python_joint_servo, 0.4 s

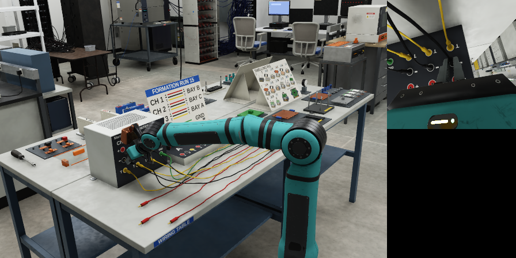R joints -7 -6 107 -20 33 27, 750 42 127, 74 -10 -67, 14 99 0, 11. Camera -305 1071 795, 54 -77 -35, -83 -56 -5
arm.servo_j([-0.121, -0.111, 1.869, -0.349, 0.584, 0.471])
arm.gripper.move(0.011)

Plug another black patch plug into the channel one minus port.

arm.servo_j([-0.116, -0.091, 1.849, -0.342, 0.581, 0.462])
arm.gripper.move(0.000)
